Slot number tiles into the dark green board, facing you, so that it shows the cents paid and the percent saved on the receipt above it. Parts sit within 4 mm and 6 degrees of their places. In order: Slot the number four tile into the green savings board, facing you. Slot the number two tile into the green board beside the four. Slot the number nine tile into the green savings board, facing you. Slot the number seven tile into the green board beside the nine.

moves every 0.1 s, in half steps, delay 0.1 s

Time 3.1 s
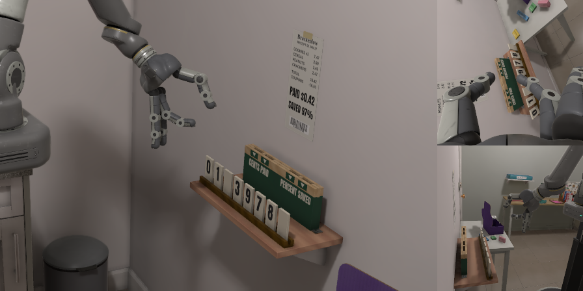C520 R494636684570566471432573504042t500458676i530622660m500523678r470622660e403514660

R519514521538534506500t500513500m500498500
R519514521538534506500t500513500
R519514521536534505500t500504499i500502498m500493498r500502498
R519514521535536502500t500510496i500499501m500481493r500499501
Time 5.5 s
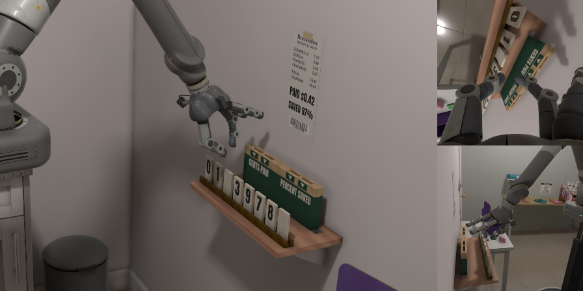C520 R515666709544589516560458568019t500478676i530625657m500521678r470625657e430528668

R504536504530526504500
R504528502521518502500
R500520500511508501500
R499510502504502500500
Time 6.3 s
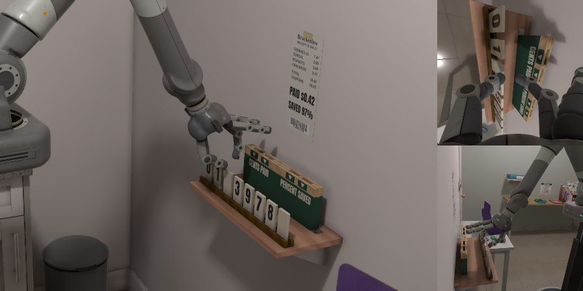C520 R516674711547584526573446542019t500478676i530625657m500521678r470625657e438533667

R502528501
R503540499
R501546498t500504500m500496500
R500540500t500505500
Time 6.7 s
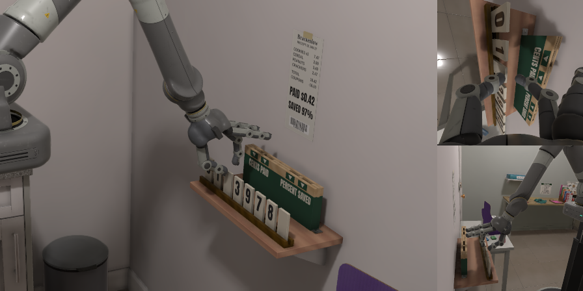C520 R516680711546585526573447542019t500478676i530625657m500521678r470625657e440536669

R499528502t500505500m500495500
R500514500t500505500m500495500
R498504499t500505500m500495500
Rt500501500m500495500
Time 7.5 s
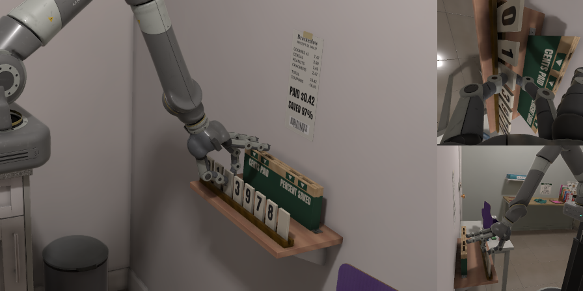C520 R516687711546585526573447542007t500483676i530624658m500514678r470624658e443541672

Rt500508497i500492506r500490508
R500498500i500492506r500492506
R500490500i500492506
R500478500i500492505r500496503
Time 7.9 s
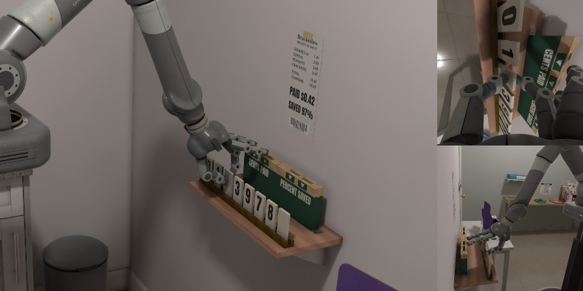C520 R516687711546585526573447542005t500484675i530613666m500513677r470612668e443540671

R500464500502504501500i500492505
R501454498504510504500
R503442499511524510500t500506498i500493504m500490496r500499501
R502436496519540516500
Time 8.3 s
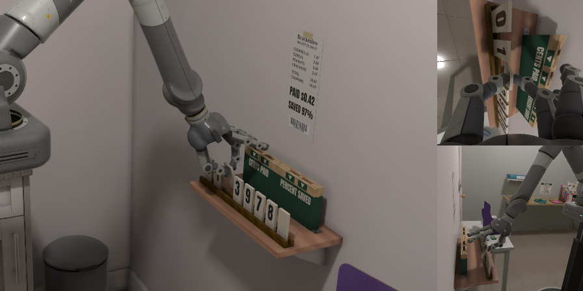C520 R516680711546585526576447538003t500486675i530605671m500512677r470609670e440536668

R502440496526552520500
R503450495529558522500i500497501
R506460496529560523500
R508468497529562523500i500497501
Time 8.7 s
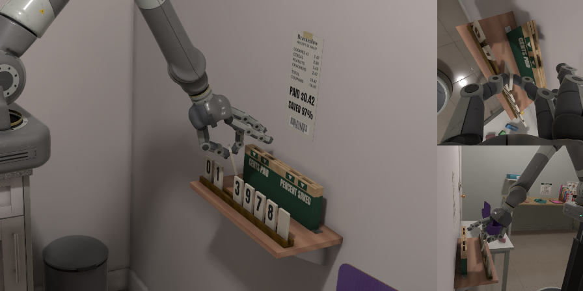C520 R517666709543587525590458492002t500486675i530599675m500512677r470607671e435527661

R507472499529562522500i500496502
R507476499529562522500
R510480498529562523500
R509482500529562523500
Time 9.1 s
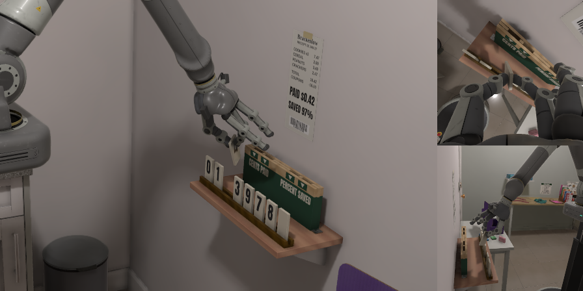C520 R518660709540588525582477448002t500486675i530595676m500512677r470606671e433525661

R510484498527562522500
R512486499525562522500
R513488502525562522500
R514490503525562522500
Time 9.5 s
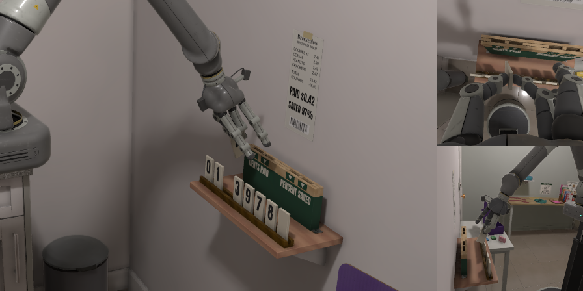C520 R520657709536590525549504413002t500486675i530595677m500512677r470606671e431526663

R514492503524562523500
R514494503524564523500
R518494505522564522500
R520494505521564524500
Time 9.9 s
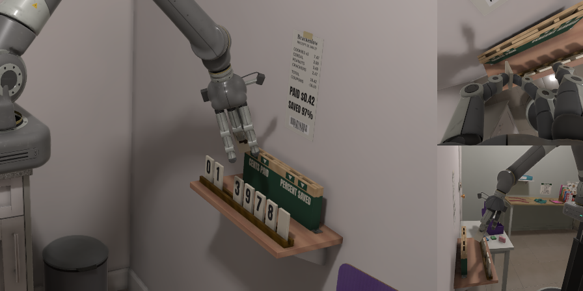C520 R524655710532591526494529405002t500486675i530594677m500512677r470606671e429530671

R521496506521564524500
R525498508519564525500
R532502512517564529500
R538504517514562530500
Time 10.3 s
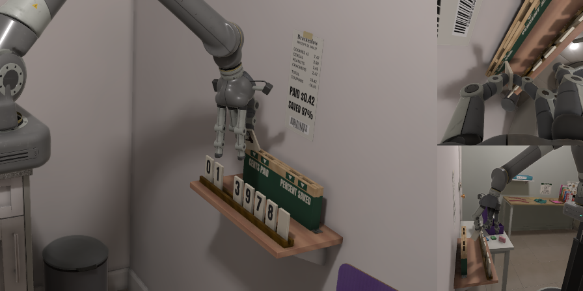C520 R528654711527593526450536422002t500486675i530594677m500512677r470606671e430534676

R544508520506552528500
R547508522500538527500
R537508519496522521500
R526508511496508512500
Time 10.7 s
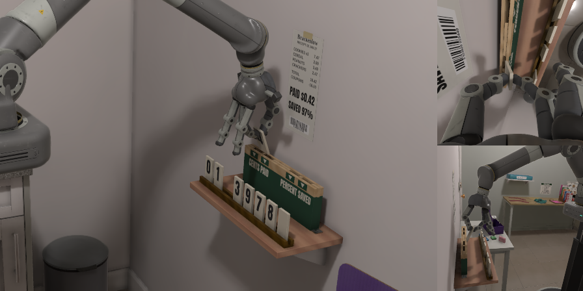C520 R537655716515596522417525450002t500486675i530594677m500512677r470606671e438549684

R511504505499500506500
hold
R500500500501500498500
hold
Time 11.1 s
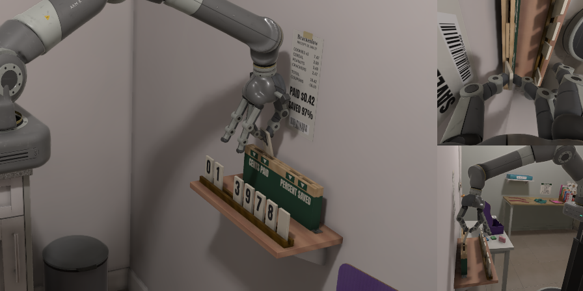C520 R540657717510598519414518453002t500486675i530594677m500512677r470606671e443555684

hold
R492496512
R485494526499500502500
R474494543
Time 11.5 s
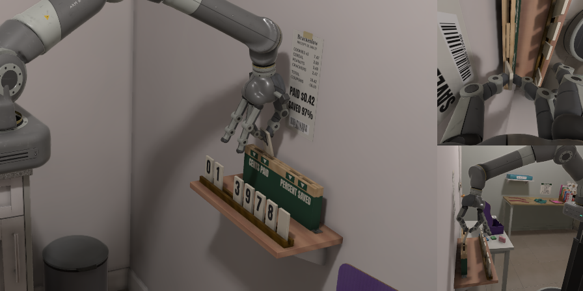C520 R540656718511597520414519453002t500486675i530594677m500512677r470606671e442555685

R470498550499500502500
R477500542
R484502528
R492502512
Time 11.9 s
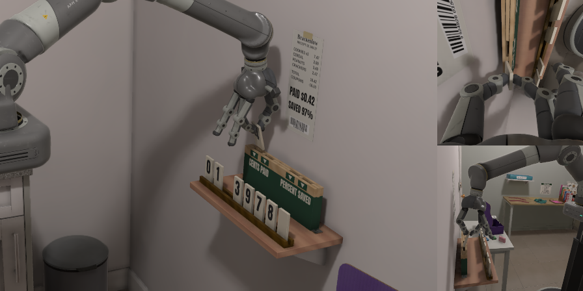C520 R534656728510598519413517453002t500486675i530594677m500512677r470606671e438556689

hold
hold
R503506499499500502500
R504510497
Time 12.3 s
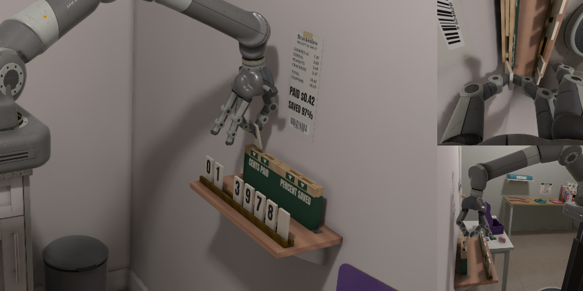C520 R533656729509598519413517453002t500486675i530594677m500512677r470606671e437556689

R503512499499500502500
R500510500
R502508496
R503506495
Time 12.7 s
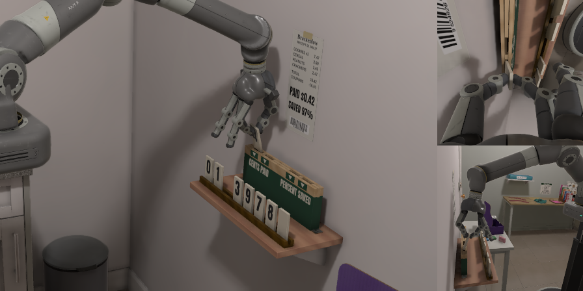C520 R534658729508598518413516453002t500486675i530594677m500512677r470606671e439558689

R500504500496500494500
R499506506494500486500
R502504514498502477500
R508504515504502470500t500507497m500493497
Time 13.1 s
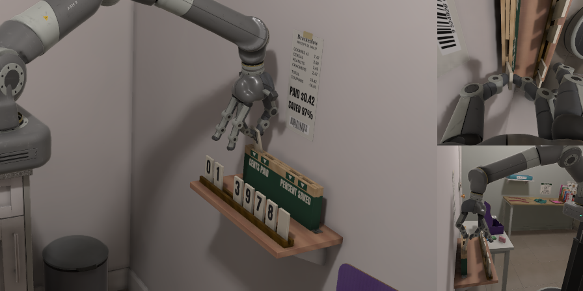C520 R534660729513598516414519453002t500486675i530594677m500511677r470606671e436558691

R512506513507502468500
R510506512508500471500
R507510508506500479500
R504512504505500485500
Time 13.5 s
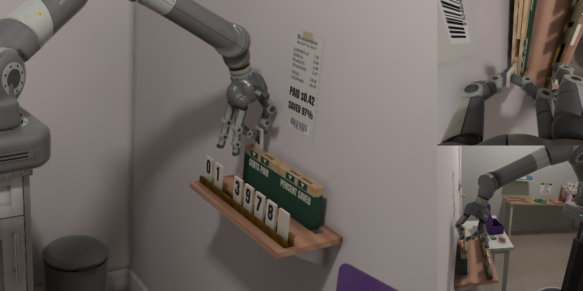C520 R536661732534592520420540455003t500485676i530594677m500511676r470606671e428554694

R504516500505500491500m500494500
R502516501
R502512501
hold
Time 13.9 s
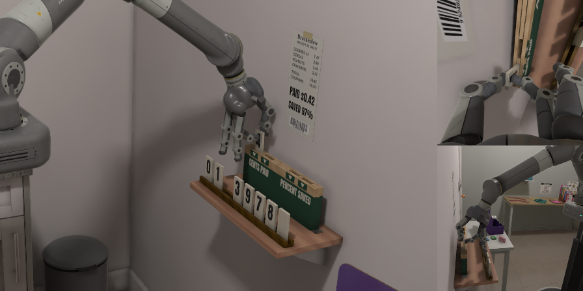C520 R537664732540589523423546456004t500484676i530594677m500512676r470606671e427553694

R504504502
hold
Rt500507497m500496499r500501499
R502504501t500503499m500498500
Rt500499500m500501500r500501500
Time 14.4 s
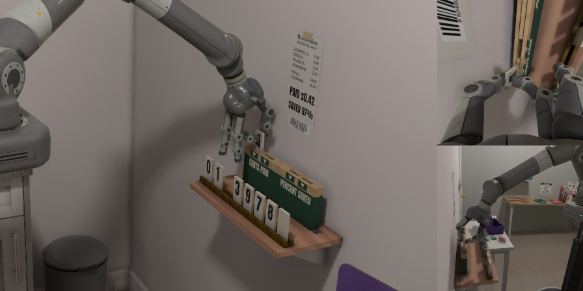C520 R537664732540589523423546456004t500483676i530594677m500511676r470605672e427553694

R500504500t500498500m500502501
R500500500t500497500m500504501
R500488500t500497499m500506501
R498474499t500497499r500499501
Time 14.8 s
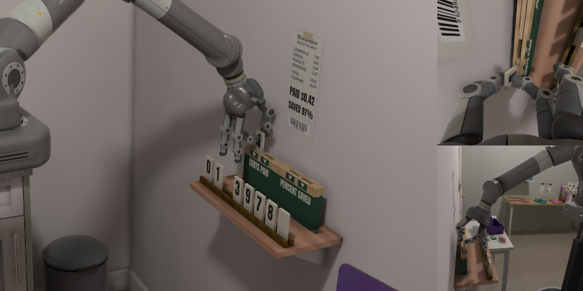C520 R537664732540589523423546456008t500480677i530594677m500512676r470606672e427553693

R494460490498498499500t500497499i500507496r500504498
R489452477496490498500i500517491m500503501r500511492
R485458450488472494500t500499500i500517491m500503501r500508494
R484468425479454489500i500516490r500513490
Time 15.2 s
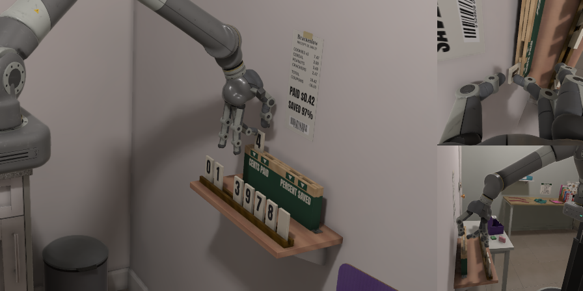C520 R535656730540588523425547453016t500477676i530601673m500517676r470609670e424547691

R487482415473442486500i500512491m500502501r500511491
R491490415470436485500m500502501
R498498420468432484500i500508493
R502502425468432484500i500506495r500505496
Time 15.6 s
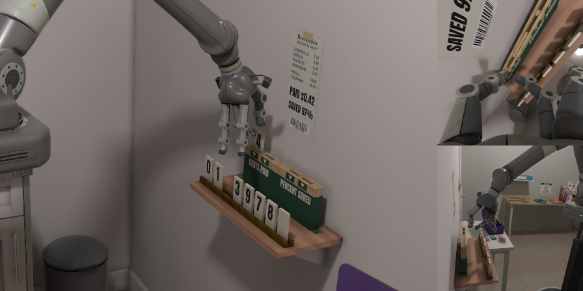C520 R533651713541588523457541419019t500477676i530619662m500520678r470619662e426533677

R505504428470432485500
R506506431470432485500r500505496
R509508433469432482500r500503497
R510510436469432482500
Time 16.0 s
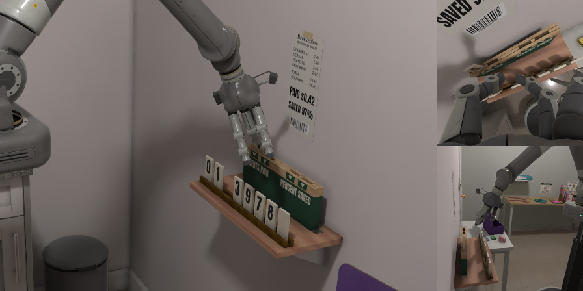C520 R534652697540589523509521403020t500477676i530625657m500520678r470623658e434526662

R512512437471432483500r500502498
R514514437471432483500
R517514439469432482500
R516516441470432480500
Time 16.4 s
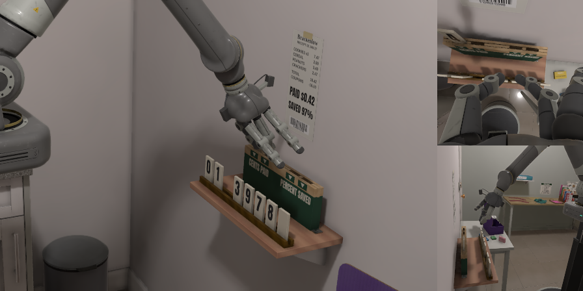C520 R536655683541588523559494419020t500477676i530625657m500520678r470622659e441524646

R518518442470434480500
R521520441470434480500r500503497
R522524444470434480500
R523528445470434480500
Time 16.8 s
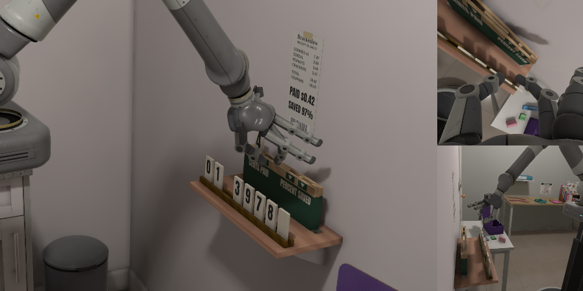C520 R541659670542587524587468463020t500477676i530625657m500520678r470623659e448525631

R526532444469434478500
R528538445471436478500
R524544452474446480500
R522548462480456483500
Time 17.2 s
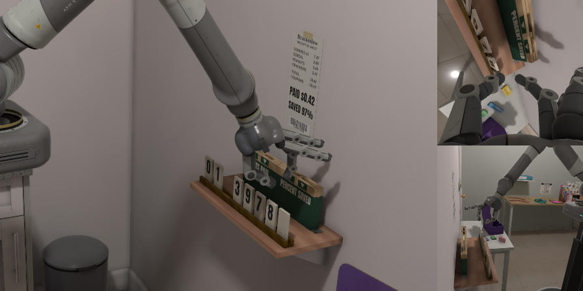C520 R547667656545586525583450524020t500477676i530625657m500520678r470622659e458533613

R513542479488474489500
R507530490496490496500
R501516498
R498506499500500500500
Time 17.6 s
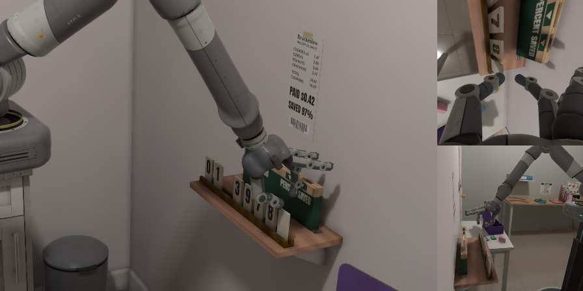C520 R550675652546585526574447542020t500477676i530625657m500520678r470622659e462539609

hold
hold
R500512500
R500526500
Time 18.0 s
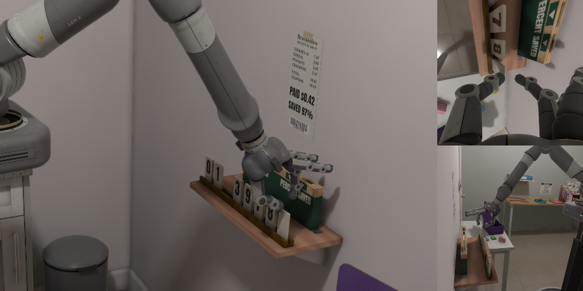C520 R550676652546585526574447542020t500477676i530625657m500520678r470622659e462539609

R500540500
R502542501t500504500m500496500r500502498
R500538500t500505500m500495500
R501526498t500505500
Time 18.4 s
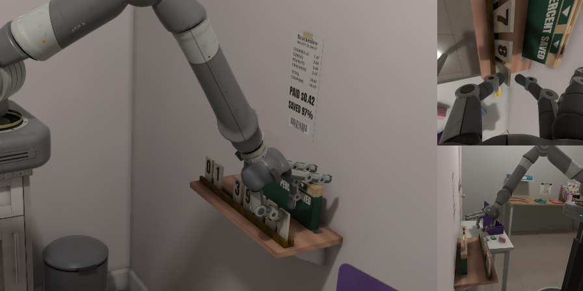C520 R550683652546585526574447542019t500477676i530625657m500520678r470622659e466544609

R499514497t500505500m500495500r500503497
Rt500505500m500495500
Rt500505500m500495500
Rt500502499m500497498
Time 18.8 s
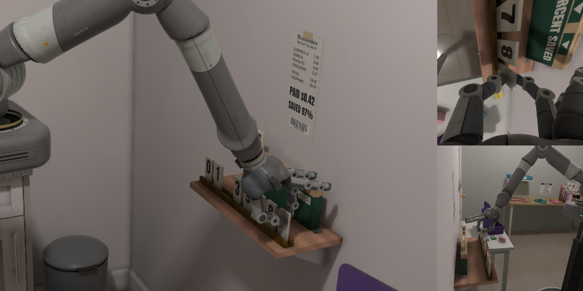C520 R550687652546585526574447542008t500483676i530625657m500515679r470621660e468547609

Rt500504498i500497502m500493497r500501499
Rt500507497i500493506m500488495r500497502
Rt500507497i500492506r500493505
Rt500508497i500492506r500493505
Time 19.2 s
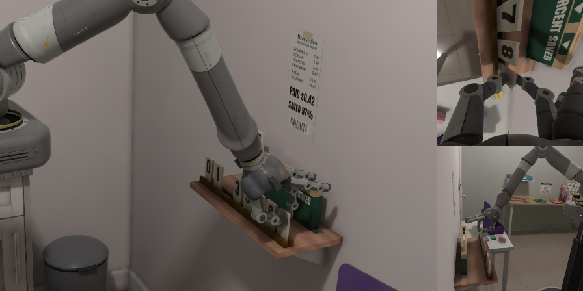C520 R550687652546585526574447542006t500484676i530621660m500513678r470618662e468547609

R502498501i500492506r500496503
R502490501i500492505r500499500
R499478502i500492505r500501499
R498464504502502501500i500492505r500501499
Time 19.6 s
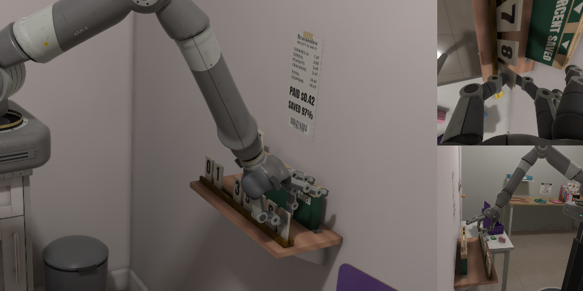C520 R550686652546585526574447542005t500484676i530612667m500513678r470607671e468546609

R496452507504508502500i500492505
R489442517512524508500t500508497i500492505
R483436529519538516500i500492504
R478442538523550521500
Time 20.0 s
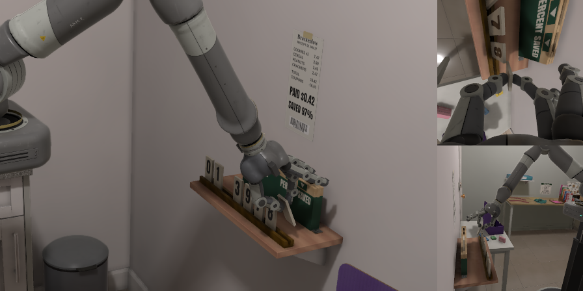C520 R549676654546585526579448533002t500485676i530602673m500511677r470603673e462539611

R478450543529558523500
R479460546530562524500i500497501
R480468544529564523500
R481472546529562522500
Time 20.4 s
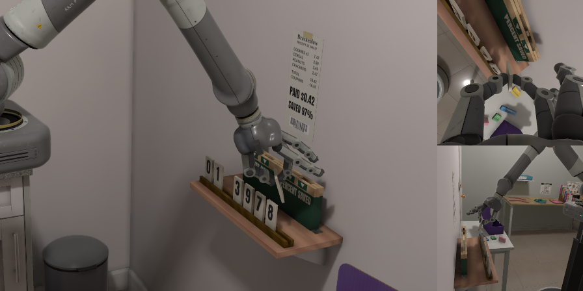C520 R544665663542587525591461486002t500485675i530596676m500511677r470603673e455530622

R481474546528562521500
R483480543527562522500e475488554
R484482546529562523500
R485486544529564523500
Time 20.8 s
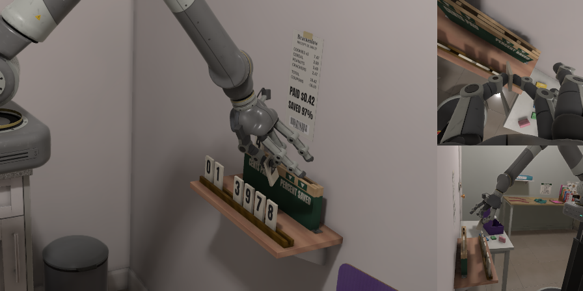C520 R540659673539589525577484438002t500485675i530595676m500511677r470603673e448526634

R486486545527564522500
R487486547525564522500
R487488547524564523500
R489492548524564523500
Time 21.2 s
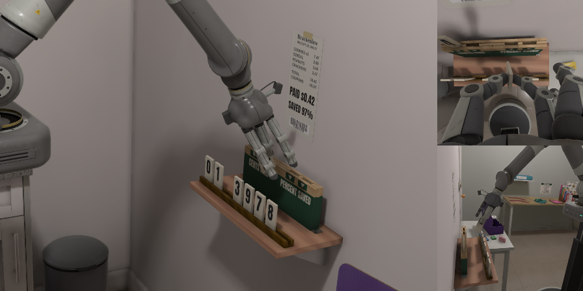C520 R536656684535590525532514406002t500485675i530595676m500511677r470603673e442526650

R491494549524564523500
R493494550524564523500
R494494551521564524500
R496498552520564526500
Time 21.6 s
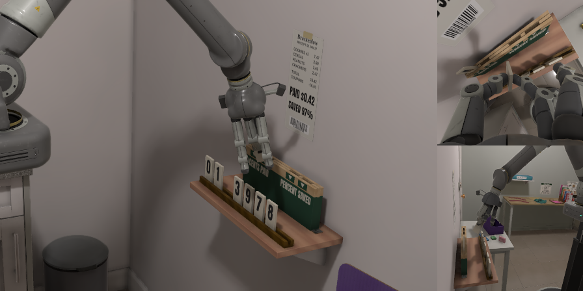C520 R534654695531592526480533408002t500485675i530595676m500511677r470603673e437529662

R500500554520566526500
R507500557517566529500
R512502560512562529500
R522508558506550528500
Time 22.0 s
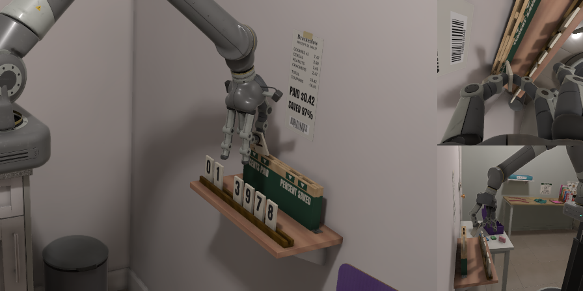C520 R534654705525594526437535431002t500485675i530595676m500511677r470603673e436535672

R530510551500536527500
R530510533498522521500
R522508518498508513500
R511502505497500505500
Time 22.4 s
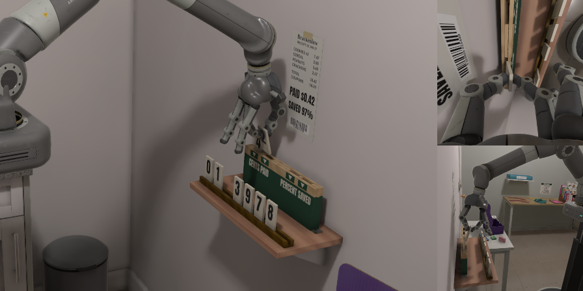C520 R539656716512597521414521453002t500485675i530595676m500511677r470603673e442550682

hold
hold
hold
hold
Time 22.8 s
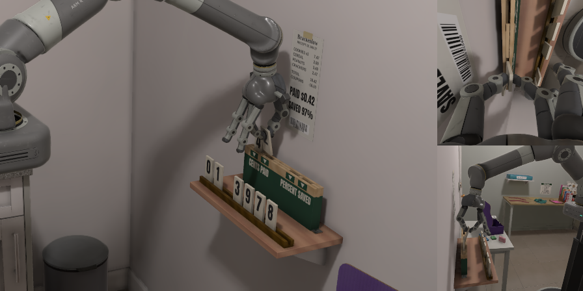C520 R540657717510598519414518453002t500485675i530595676m500511677r470603673e444553682

hold
R500506500501500498500
R502514501
R502516501
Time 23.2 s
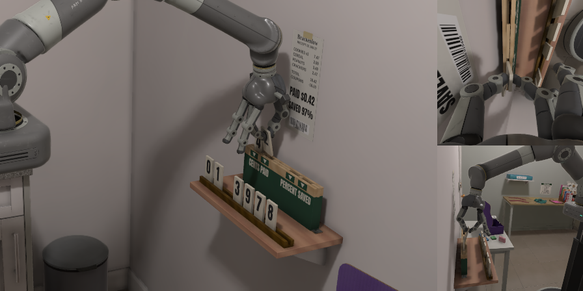C520 R541658717511597520414519453002t500485675i530595676m500511677r470603673e444554682

R503514499
R503508495
R501504494
R500504500496502494500
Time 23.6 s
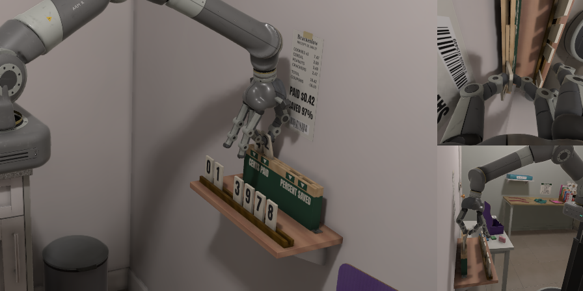C520 R541660717511597520414519453002t500485675i530595676m500511677r470603673e445555682

R498504508493502487500
R502502514497500479500
R505502516503502472500t500508497m500493498
R507504513505502471500
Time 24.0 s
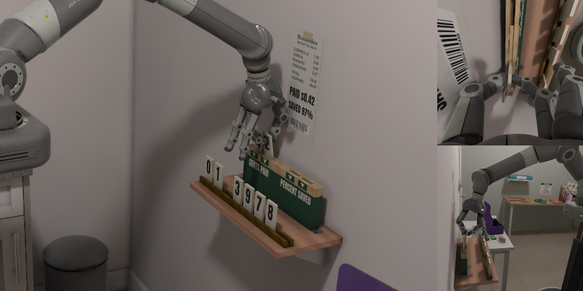C520 R542661719522596518416528454002t500485676i530595676m500510677r470603673e440553685

R508508511507500472500
R507510508506500479500
R505514503505500487500
R504516502504500493500
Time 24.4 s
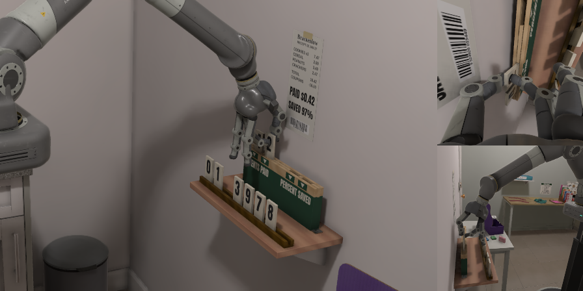C520 R543663720539589522422545456004t500484677i530595676m500511676r470603673e435549686

R504516502
R504510502
R504504502
hold
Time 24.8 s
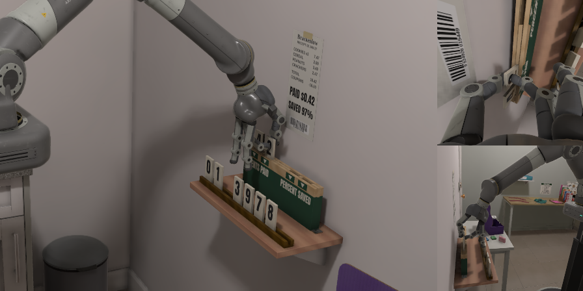C520 R543665720540589522423546456004t500484677i530595676m500511676r470603673e436549686

hold
R502502501t500505498m500497500r500503498
Rt500501500m500499500r500501500
R502502501t500498500m500501500
R500500500t500497499m500503500
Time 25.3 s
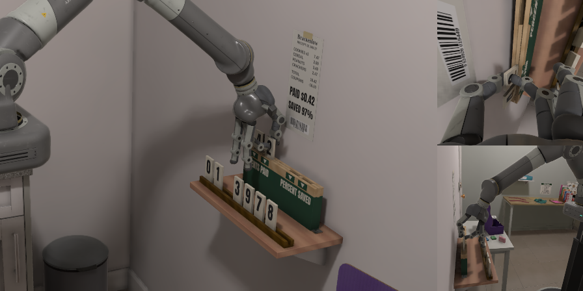C520 R543665720540589523423546456005t500482677i530595676m500511676r470603674e436549686

R500490500t500497499m500505500
R500478500t500495499i500509496m500508501r500506496
R496464496i500519490m500508501r500513491
R488456487t500498500i500520488m500505502r500513491
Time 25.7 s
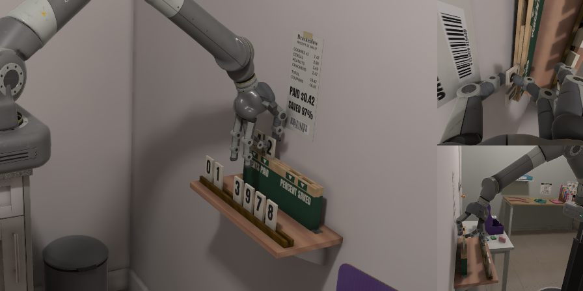C520 R543661720540589523423546456017t500477676i530603672m500518677r470608670e434547685

R473460464499500502500i500516489r500512491
R459476435498500504500i500513490r500510492
R453500416498500504500t500501499i500509493r500508493
R457522409498500504500i500506495
